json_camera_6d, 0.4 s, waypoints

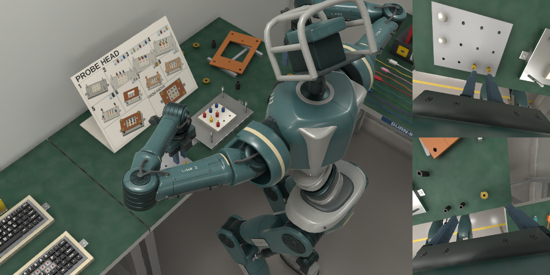R 324 -304 1795, 0 62 78, 68 -57 46, 110. L -84 62 1572, 1 62 78, 68 -58 45, 22. Base. Camera 1357, -1 -62 -78
{"right": {"position": [0.324, -0.304, 1.795], "rotation": [-0.735, -0.531, 0.422, 0.679, -0.574, 0.458], "gripper": 0.110}, "left": {"position": [-0.084, 0.062, 1.572], "rotation": [-0.735, -0.524, 0.430, 0.678, -0.581, 0.452], "gripper": 0.022}, "base": [0.000, 0.000, 0.000]}

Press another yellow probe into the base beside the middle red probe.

{"right": {"position": [0.324, -0.304, 1.795], "rotation": [-0.735, -0.531, 0.422, 0.679, -0.575, 0.458], "gripper": 0.110}, "left": {"position": [-0.097, 0.090, 1.579], "rotation": [-0.737, -0.521, 0.430, 0.676, -0.577, 0.458], "gripper": 0.022}, "base": [0.000, 0.000, 0.000]}
